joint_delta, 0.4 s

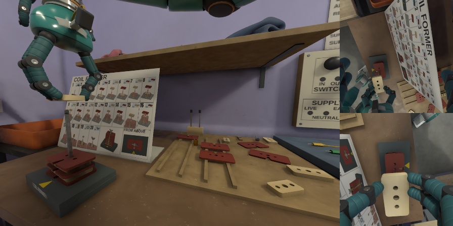R joints 135 13 -69 68 -78 98 116, 426 182 201, -2 2 -100, -87 50 3, 33, tips 0 -27 145, 12 23 146, -12 23 146. L joints 152 72 -89 67 -68 109 -10, 563 291 400, 14 -5 -99, 75 -64 14, 126, tips 0 75 145, 12 -74 147, -12 -74 147. Torso joints 357. Base. Head -3 6. Camera 184 -6 183, 99 -6 -10, -6 -100 0

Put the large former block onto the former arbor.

R474511494535489471518485t500521493i500482494m500482495 L500501500500500500500500 B500500500 E500501
